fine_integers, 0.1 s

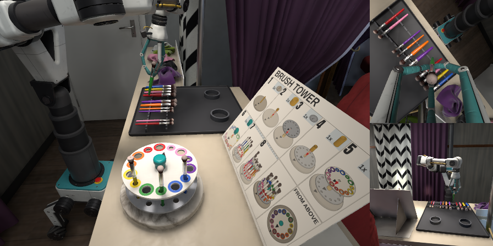R 442 65 152, -20 -2 -98, -47 88 7, 13, tips 0 -11 198, 13 8 199, -10 6 199. Base. Camera 636 -796 466, -5 83 -56, 100 6 0
44210,6470,15157,7180,-28554,-379,1259,0,-1122,19810,1300,781,19912,-1017,577,19875,0,0,0

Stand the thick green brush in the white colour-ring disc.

46879,6728,16156,7186,-28575,-364,36,0,-262,19538,-100,-19,19312,266,-130,19396,0,1,2
